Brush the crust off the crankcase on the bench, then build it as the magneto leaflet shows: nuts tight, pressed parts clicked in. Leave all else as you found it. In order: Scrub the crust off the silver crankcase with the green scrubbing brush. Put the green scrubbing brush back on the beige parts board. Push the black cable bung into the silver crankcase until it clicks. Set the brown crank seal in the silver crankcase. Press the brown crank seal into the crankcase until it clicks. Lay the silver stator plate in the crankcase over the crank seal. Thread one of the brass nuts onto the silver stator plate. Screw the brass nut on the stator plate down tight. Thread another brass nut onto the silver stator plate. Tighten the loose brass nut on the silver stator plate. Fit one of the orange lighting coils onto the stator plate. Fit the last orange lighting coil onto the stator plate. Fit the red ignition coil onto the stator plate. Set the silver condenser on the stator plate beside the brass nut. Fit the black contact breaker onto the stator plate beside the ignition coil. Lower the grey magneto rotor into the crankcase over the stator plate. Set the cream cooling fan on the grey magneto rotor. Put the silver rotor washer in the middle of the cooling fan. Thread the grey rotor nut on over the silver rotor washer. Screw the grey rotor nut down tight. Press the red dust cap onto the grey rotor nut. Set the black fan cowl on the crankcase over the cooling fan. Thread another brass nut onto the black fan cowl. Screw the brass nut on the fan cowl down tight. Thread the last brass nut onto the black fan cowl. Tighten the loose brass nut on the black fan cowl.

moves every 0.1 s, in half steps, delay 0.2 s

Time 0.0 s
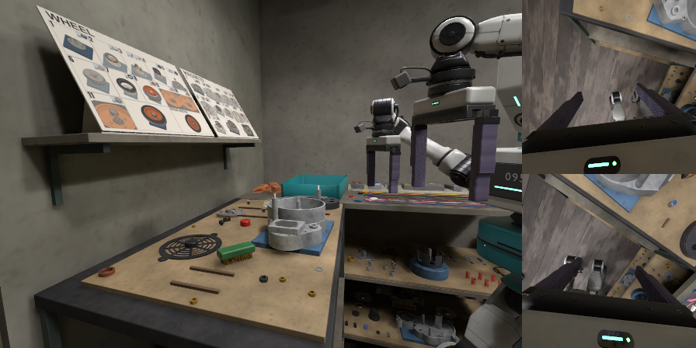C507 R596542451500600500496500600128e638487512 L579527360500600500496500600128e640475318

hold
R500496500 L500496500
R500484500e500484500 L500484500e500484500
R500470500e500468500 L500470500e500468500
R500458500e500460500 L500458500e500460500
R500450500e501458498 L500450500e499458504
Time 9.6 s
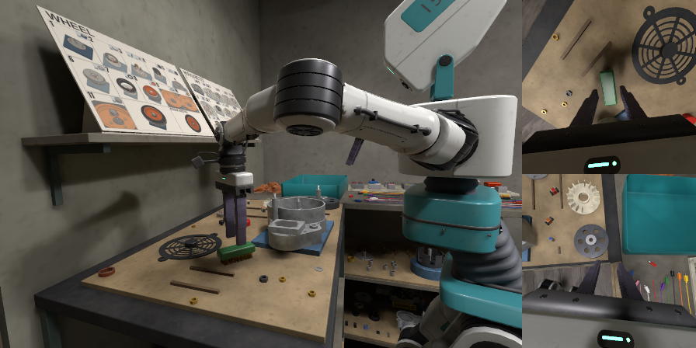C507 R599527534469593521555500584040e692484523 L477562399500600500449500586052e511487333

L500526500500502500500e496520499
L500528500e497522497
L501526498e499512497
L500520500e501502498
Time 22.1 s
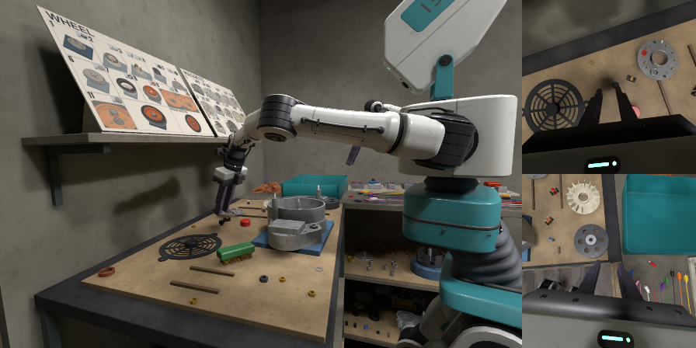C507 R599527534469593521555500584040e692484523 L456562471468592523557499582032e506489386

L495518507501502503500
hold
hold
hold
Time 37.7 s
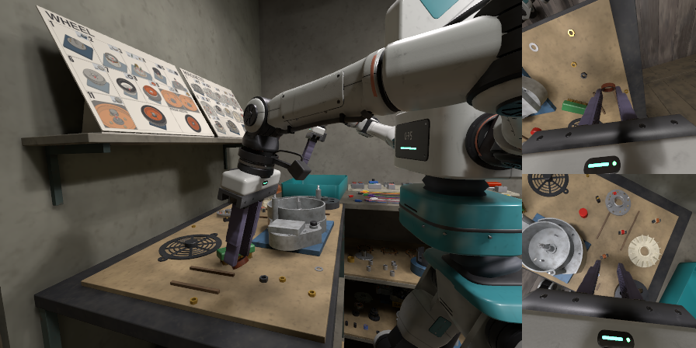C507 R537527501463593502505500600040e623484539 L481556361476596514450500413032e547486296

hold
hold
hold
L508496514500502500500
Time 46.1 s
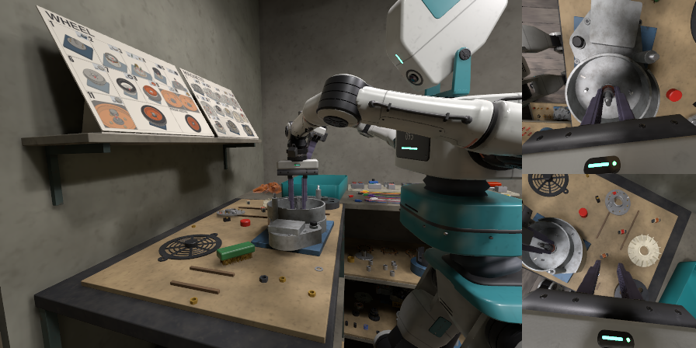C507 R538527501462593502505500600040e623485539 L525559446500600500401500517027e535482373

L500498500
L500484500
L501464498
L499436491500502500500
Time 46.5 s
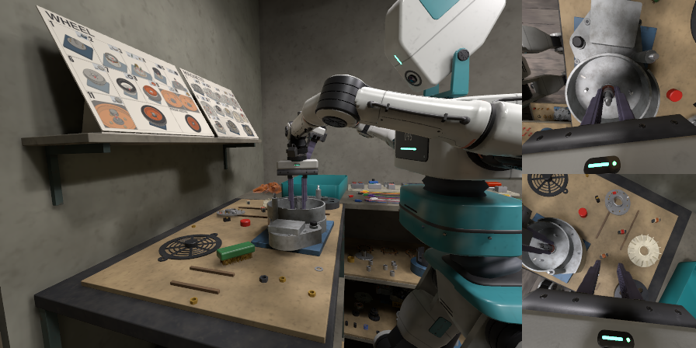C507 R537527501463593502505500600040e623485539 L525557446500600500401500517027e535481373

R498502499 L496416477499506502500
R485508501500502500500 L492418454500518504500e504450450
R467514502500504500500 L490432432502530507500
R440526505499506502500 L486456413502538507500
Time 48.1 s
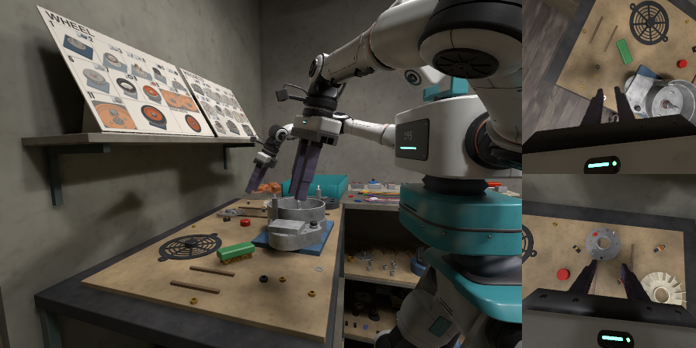C507 R478552507455588515541506591057e577483519 L513531377473596509487487598027e550478296

R430538505500510506500 L483492399488542515500e569542432
R455534504 L486492407489534511500e566536444
R481528504 L488494418491526507500
R495514502 L492494441492516505500
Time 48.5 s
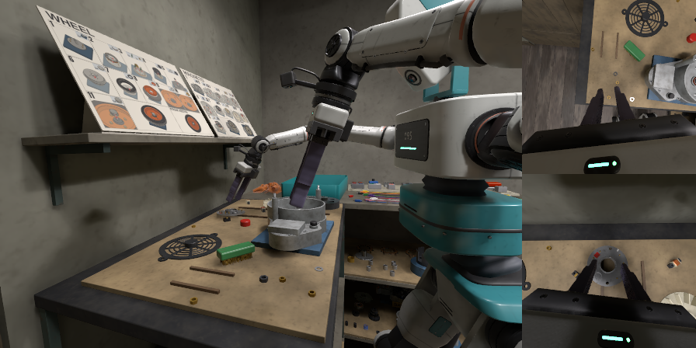C507 R461561509453587517549509587057e565491509 L509529355466593512521495598027e565488280

L496496466494508504500
L498498484
hold
L498500499500500500500
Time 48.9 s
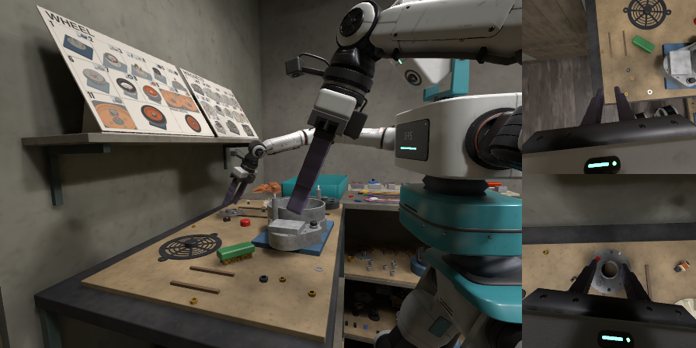C507 R460564509453586518549509587057e565492508 L508528344464593512532500595027e571491277

hold
hold
R499514502
R499526504500502500500
R499530502
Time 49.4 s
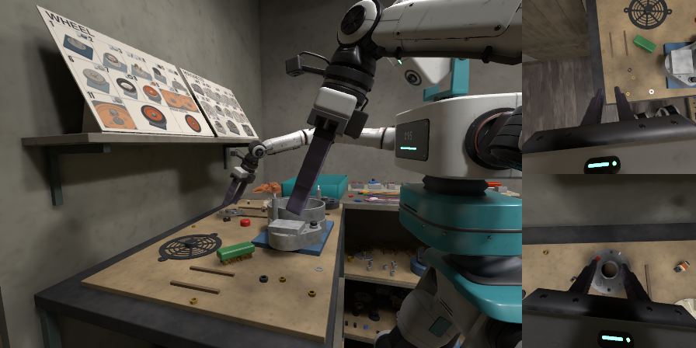C507 R460565509453586518549509587057e565492508 L507528343464593512532500595027e571491277

R500526500
R502518501
R500506500502500501460
R500500500502500501460
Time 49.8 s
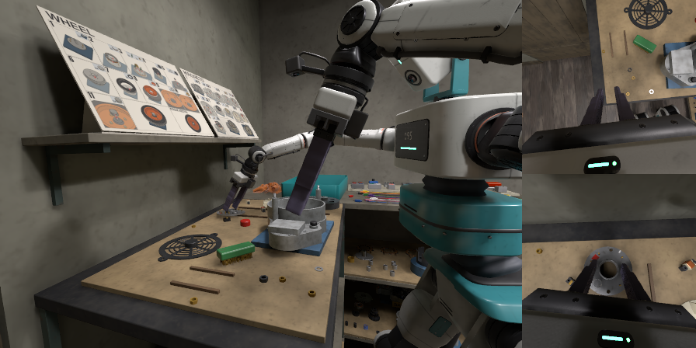C507 R460570510453586518549509586057e564495508 L507528343464593512532500595027e571491277

R500500500500500500460
R500500500500500500460
R500500500500500500490
R500500500500500500490
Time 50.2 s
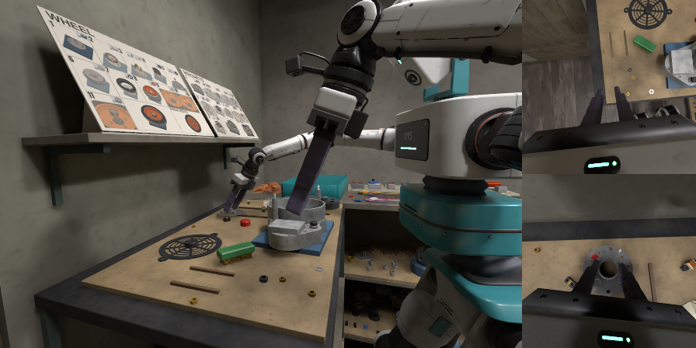C507 R460571510453586519549508587049e564495508 L507528343464593512532500595027e571491277

R500498500500500500490
R503484499
R512466496
R537448486 L502500501
R564442477496504499500
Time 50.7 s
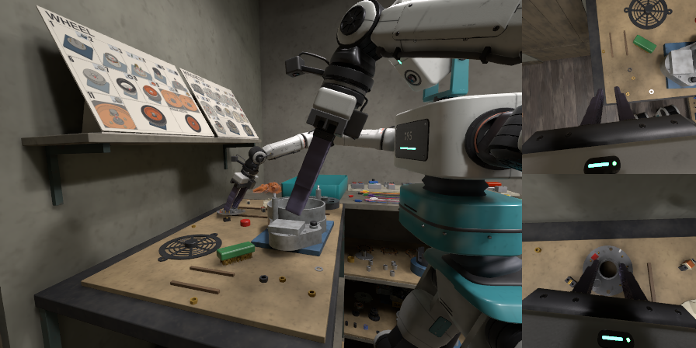C507 R462566509453586519549508587049e565493509 L507528344464593512532500595027e571491277

R579438472482524495500e548446538
R585440468469546490500e538450523
R582448465463562486500
R576454465461572485500
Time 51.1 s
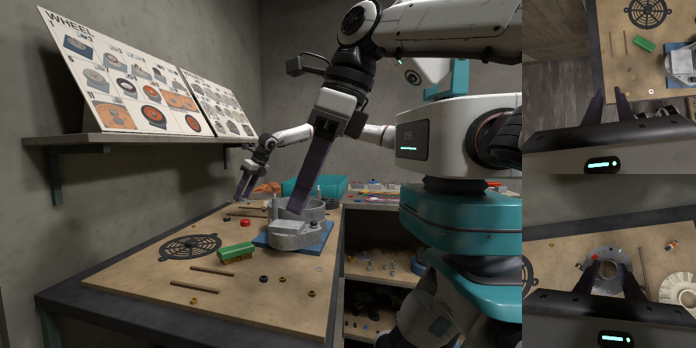C507 R479553502460590516569518570049e575481517 L508528344464593512532500595027e571491277

R567460464461576483500
R560466461465578480500
R555470457470580478500
R551472455474582477500e490476477
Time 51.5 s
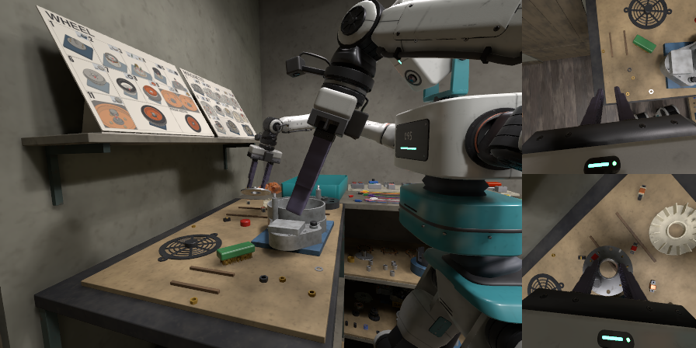C507 R492545495477597508595521523049e577476517 L508528344464593512532500595027e571491277

R548474452479582477500e487476473
R546476451482582474500e483484472
R542480447487580472500e480488469
R540482447492580471500e479488466
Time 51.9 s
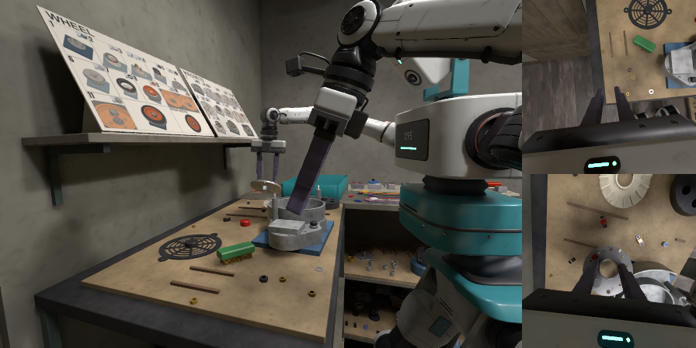C507 R503540485498600499592502460049e575472511 L508528344464593512532500595027e571491277

R539484444497582469500
R537484441501582468500
R536484439505580465500
R538484435509578465500
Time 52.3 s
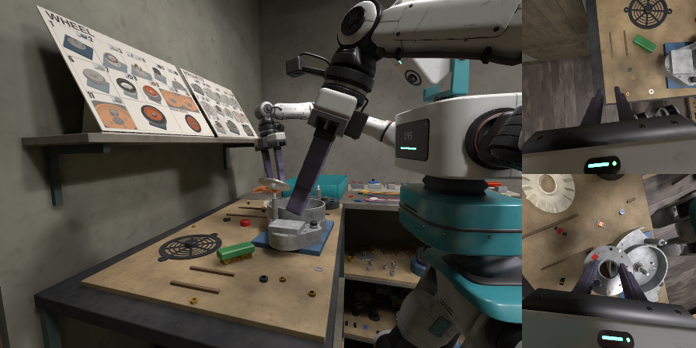C507 R511536472519598491549482415049e570470504 L508528344464593512532500595027e571491277

R542486430514576463500
R543492427517574461500e482494459
R541514426519568462500e482502463
R538538433519560467500e480514473
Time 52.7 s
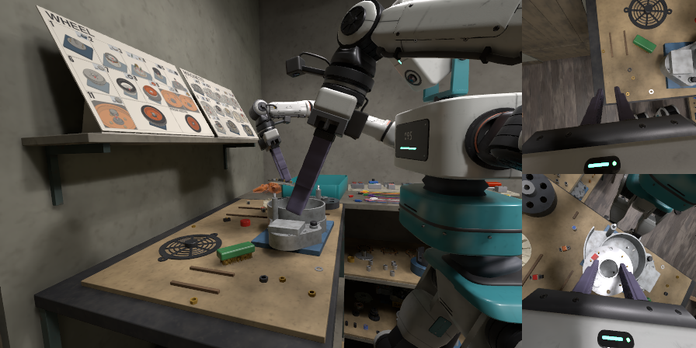C507 R521534455541590482482489402049e565469495 L508528344464593512532500595027e571491277

R527564452512538479500e483526489
R514576475504516491500e485530499
R505560491
R501536498
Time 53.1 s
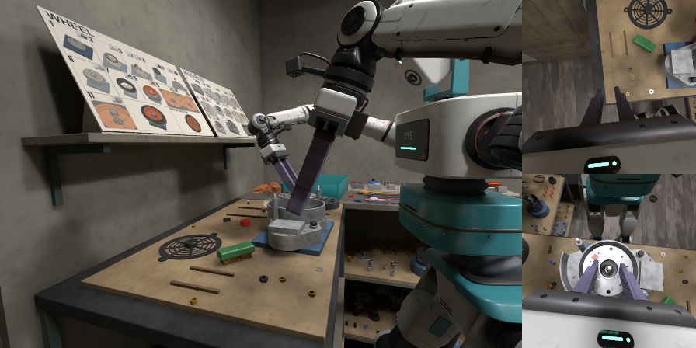C507 R526548446549584478458500409049e561474491 L508528344464593512532500595027e571491277

R497516501
hold
hold
hold
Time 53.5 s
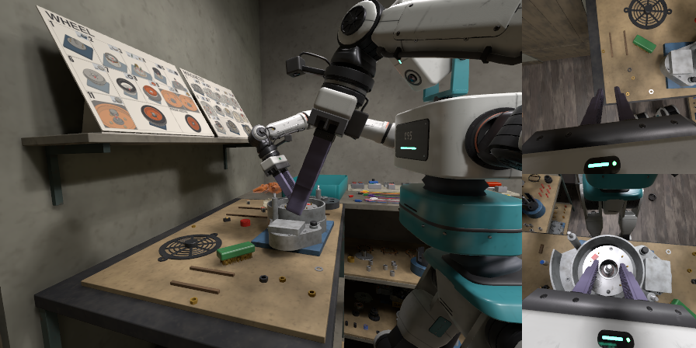C507 R526551446548585478458500409049e560476491 L508528344464593512532500595027e571491277

R500508500
R503518499
R502524501
R500524500
R500522500
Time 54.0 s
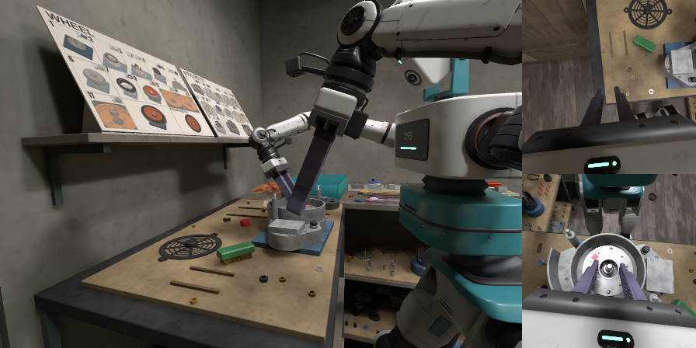C507 R526554446548585478458500409049e559477492 L508528344464593512532500595027e571491277

R500518500
hold
R500504500502500501500
hold
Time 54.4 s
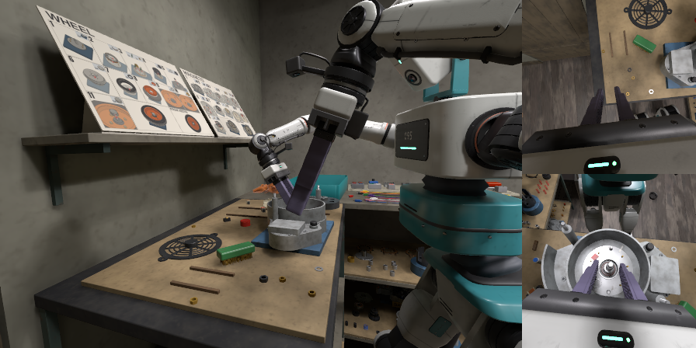C507 R526558446548585477458499409049e559479492 L508528344464593512532500595027e571491277

hold
R500500500500500500500
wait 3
R500500500500500500510
R500500500500500500505
hold
hold
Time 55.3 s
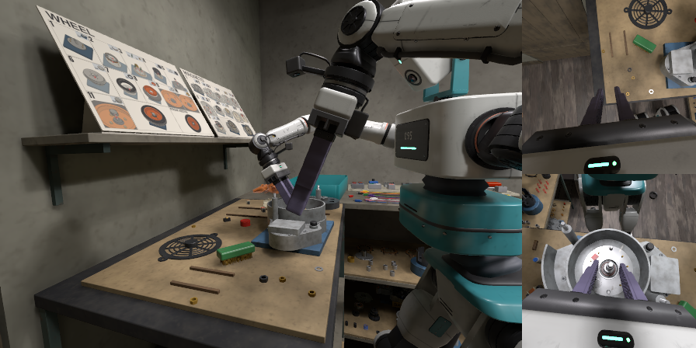C507 R526558446548585478458499409059e559479492 L508528344464593512532500595027e571491277

hold
hold
R500496500 L499504504503494499500
R500482500 L498516512507482494500
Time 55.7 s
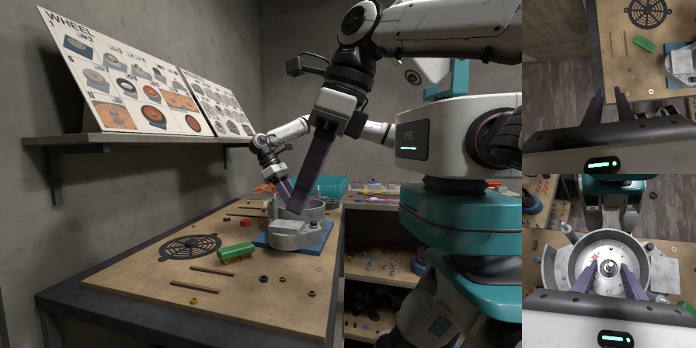C507 R526558446548585478458499409054e559479492 L508528344464593512532500595027e571491277

R500460500503500499500 L496528522512462490500
R501432503 L495538530518436486500
R503416510496490505500 L493542534524418481500
R505416521485468518500 L496542533525410480500
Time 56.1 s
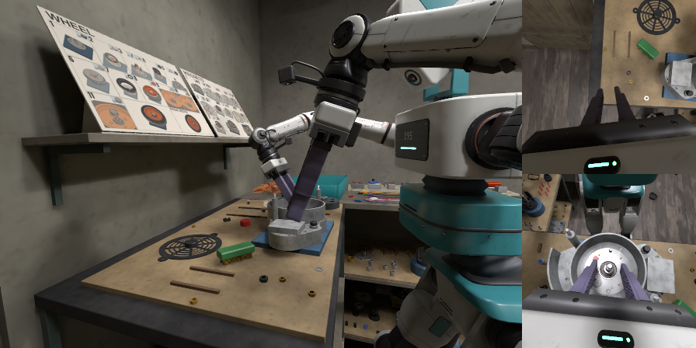C507 R526549446548585478458501409054e560475492 L507533348468594510503490599027e566490279

R506430530477446527500 L497538531525406480496e467486526
R507448537475432533500 L496534528522404481500
R508464540474426535500e541480550 L496532526520404482500
R508474541476424534500e543488551 L498534527517404483500
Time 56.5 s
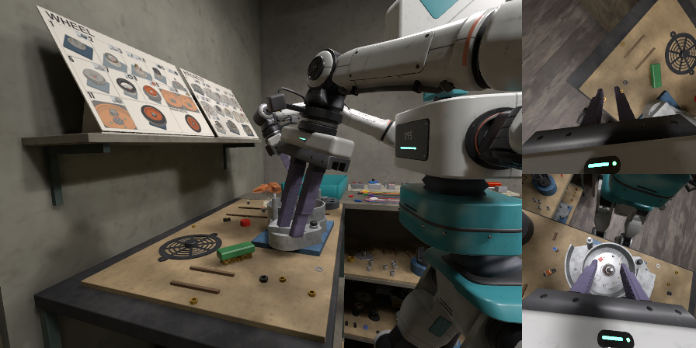C507 R528532453536591482503479402054e568467500 L506543356478597507429479567026e558488285

R507482543481422533500e541498550 L499532525517402483500
R507488543483420532500e540506552 L497532525515402484500
R506494541486420531500e539510549 L496532526510402485500
R506498541490418532500e540512547 L496534526508402486500
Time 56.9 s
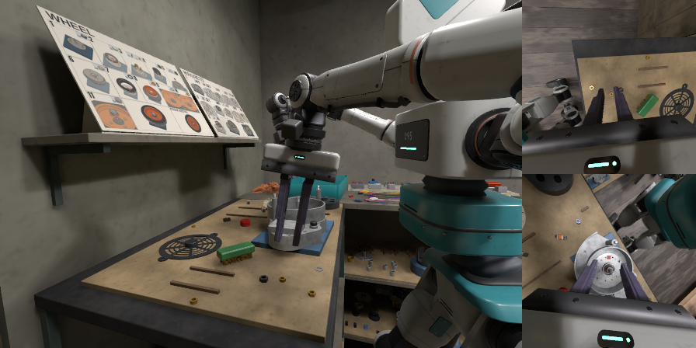C507 R530529462521597485563475427054e578466511 L505550361486599504401486498023e551487292

R508498541494418532500e540514545 L496536528508402486500
R508498540497418529500e541518544 L497538531507402488500
R507500539500418528500e539520538 L497540531502404488500
R507500539503416527500e540520537 L496544533500410489500
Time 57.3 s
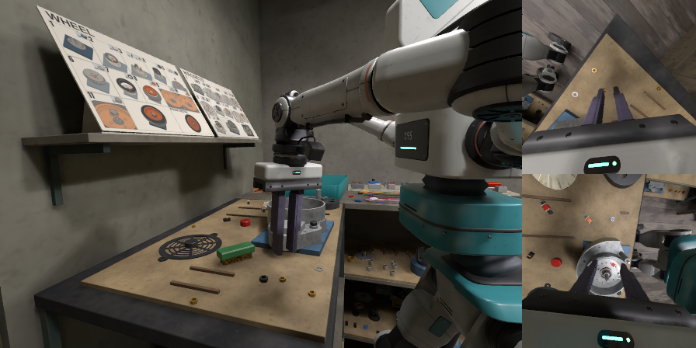C507 R531528470506599489596491472054e587470521 L504557367494600502422497438023e544487300

R506500541507416526500e542522535 L496544528498428493500
R508500541512416526500e543524534 L498538516500458496500
R508498541514418525500e545524532 L498528506501484498500
R507498543519418524500e549524529 L500514500502496501500
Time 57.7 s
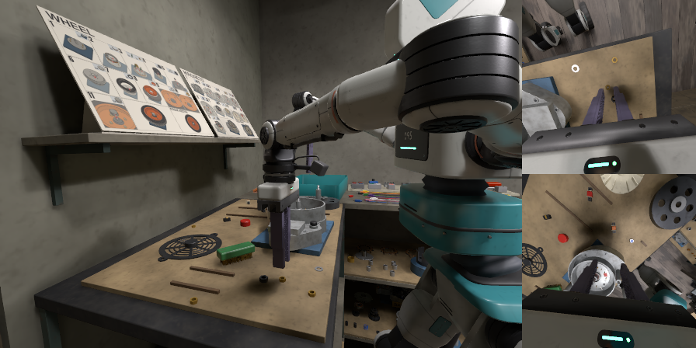C507 R533528481489599494589513543054e597475530 L504567373501600499465500406023e539489307

R508498546521418523500e551528528
R511498549524418522500e554532527
R512498552526422521500e557532524
R512498554528430517500
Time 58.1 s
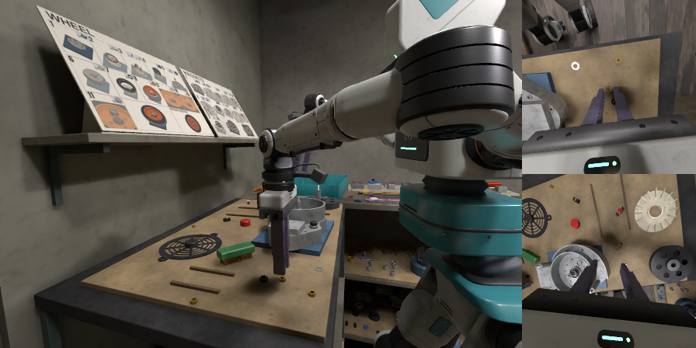C507 R534528490475597498551515585054e609481536 L504568373500600500466500406023e539490307

R511498549525442514500
R509498538518460509500
R506498524510478506500
R503500510506490502500
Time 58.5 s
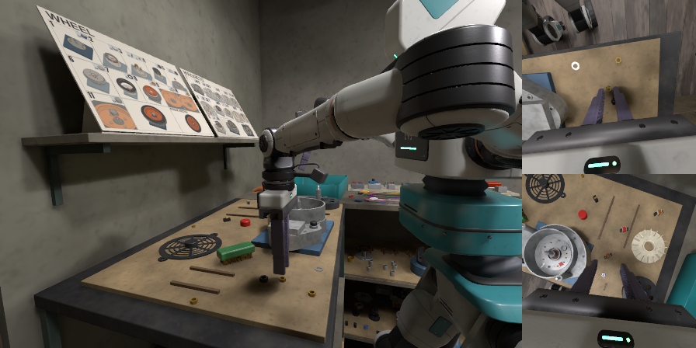C507 R537527500464593501509502600054e620488540 L504568373500600500465500406023e539490307

hold
hold
hold
L500512500
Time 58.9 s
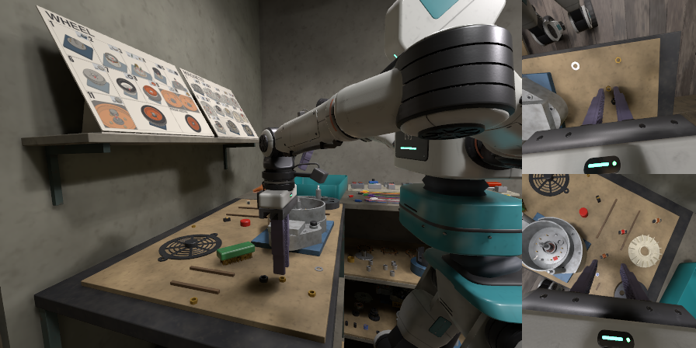C507 R537527501463593502504500600054e621489540 L504568373500600500465500406023e539490307

L502524501500498500500
L502530501
L501526503
L500516500
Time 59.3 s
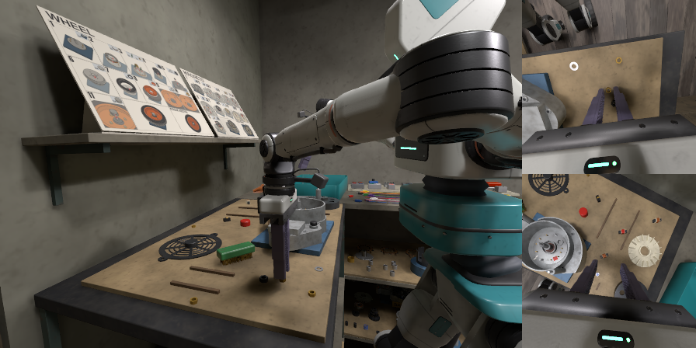C507 R537528501463593502505500600054e621489540 L504573373500600500466500406023e538492307

L500506500499500502477
L500502500
hold
hold
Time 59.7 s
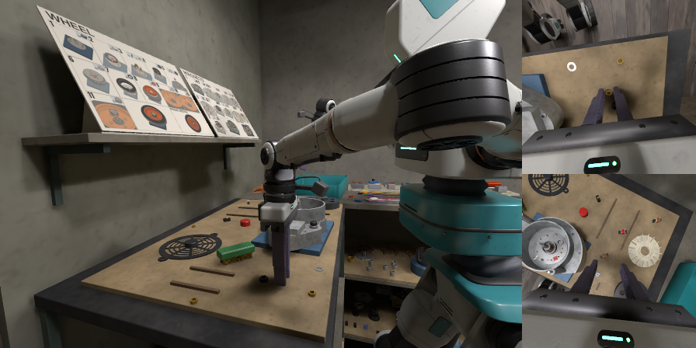C507 R537527501463593502505500600054e621489540 L504575373499600500466500406023e538493307

hold
hold
L500498500
L500484500
L499466502
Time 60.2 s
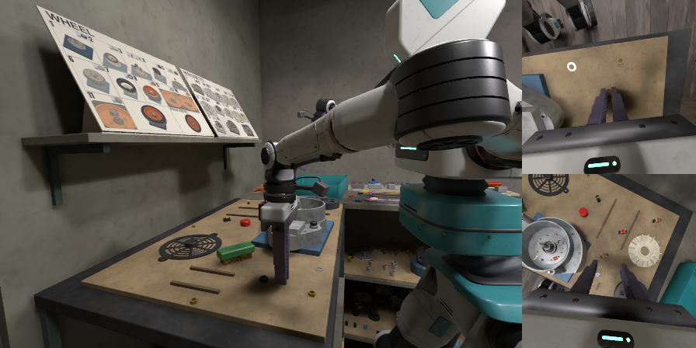C507 R537528501463593502505500600054e621489540 L504574373500600500466500406012e538493307

L501442513500494500500
L502422529499484497500
L506424552499474497500
L506436573500464500500e482458559
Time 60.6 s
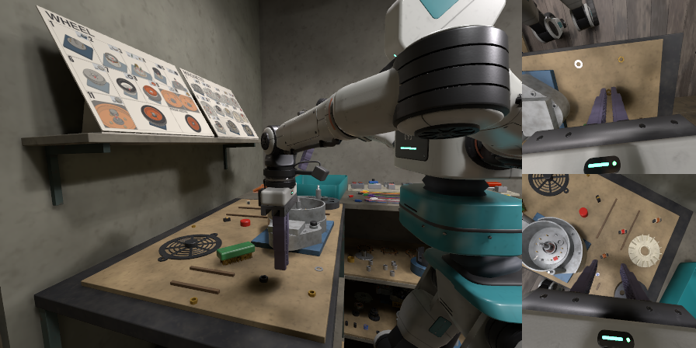C507 R537527501463593502505500600054e621489540 L504560377500600500474500403012e538488309

L508448586500456500500
L508454591500450500500
L509456593500444500500
L509456593502442501500
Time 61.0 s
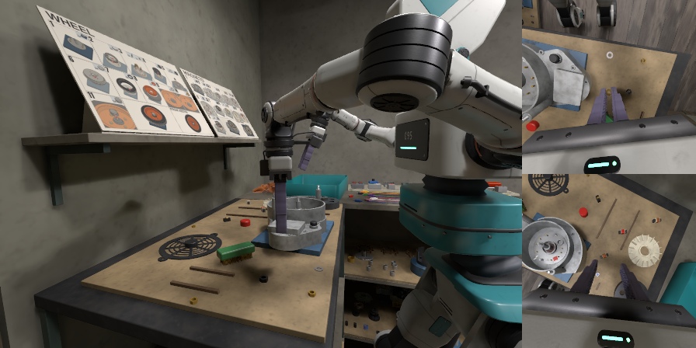C507 R537528501463593502505500600054e621489540 L506549396501600499509499400012e534480325

L510458592502440501500
L508458591500438500500
L507456593500440500500
L509456593501442503500
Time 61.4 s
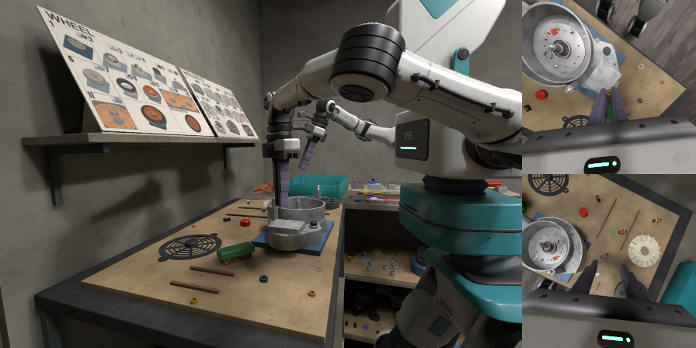C507 R537527501463593502505500600054e621489540 L508541414501600500548499412012e533474344

L509460593501444503500
L507466593502448501500
L508486591500456500500
L506512584500466500500
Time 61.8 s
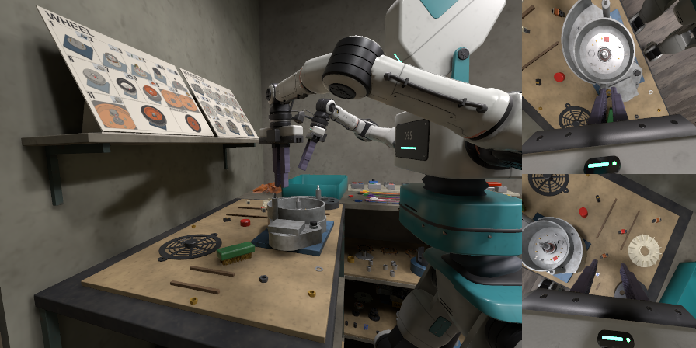C507 R537527501463593502505500600054e621489540 L511531438501600500582499443012e537470365

L506548562502476501500
L501576541501484503500
L499584519502492501500
L500578506502498501500
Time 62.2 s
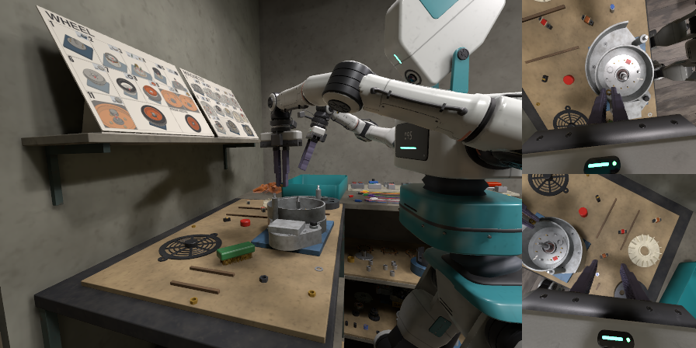C507 R537527501463593502505500600054e621489540 L512543450500600499591499458012e541476380

L500556500
L500534500
L500514500
L500504500
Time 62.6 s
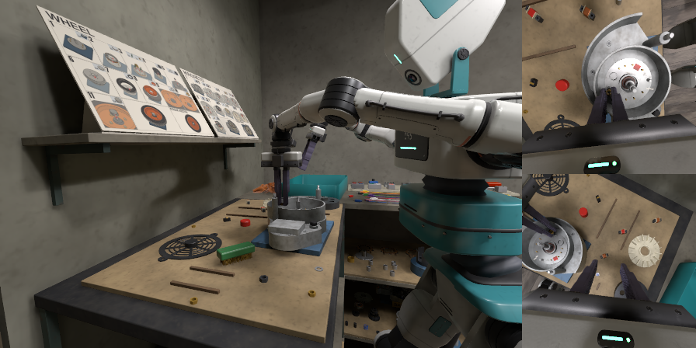C507 R537527501463593502505500600054e621489540 L512554450500600500591500458012e538482380

hold
hold
L500508500
L500518500
L500522500
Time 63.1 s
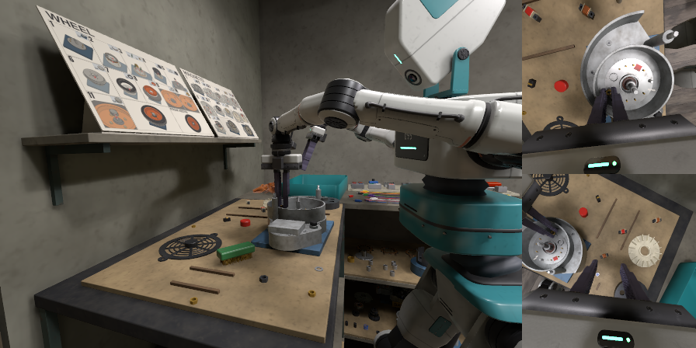C507 R537527501463593502505500600054e621489540 L512555450500600500591500458012e538482380

L500520500
L500512500
hold
hold
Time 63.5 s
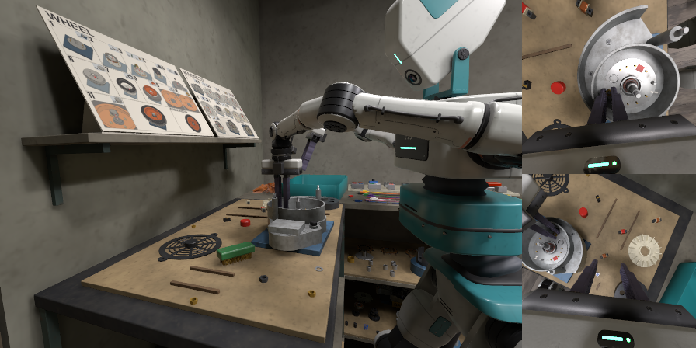C507 R538527501463593502505500600054e621489540 L512558450500600500591500458012e538484380

L497504501500546500500
L497504501500592500500
L497504501500608500500
L497504501500610500500
L497504501500610500500
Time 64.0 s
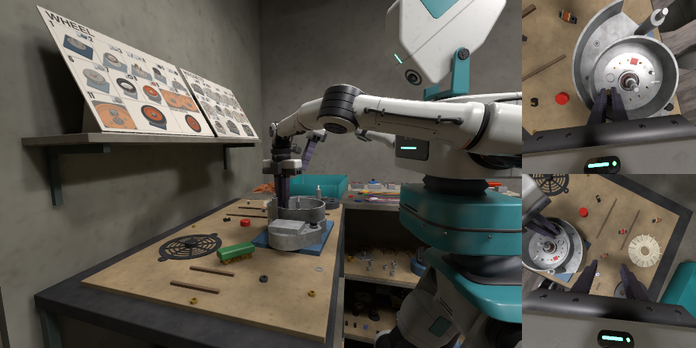C507 R537527501463593502505500600054e621489540 L512558450500600500556500417012e537486380

L497504501500610500500
L497502501500610500500
L500502500500610500500
L500502500502610501500
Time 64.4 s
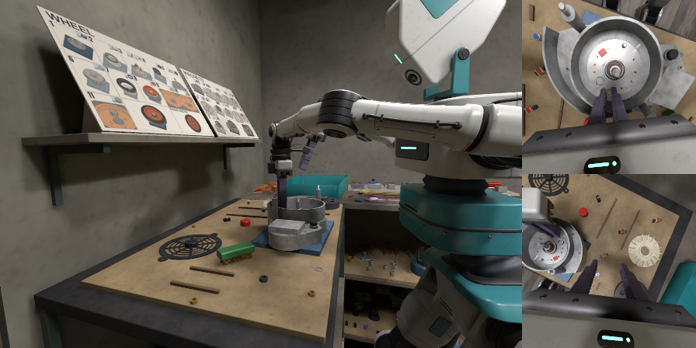C507 R537527501463593502505500600054e621489540 L512558450500600500487500401012e537488380

L500502500500610500500
L500502500500610500500
L500502500500610500500
L498502499500610500500
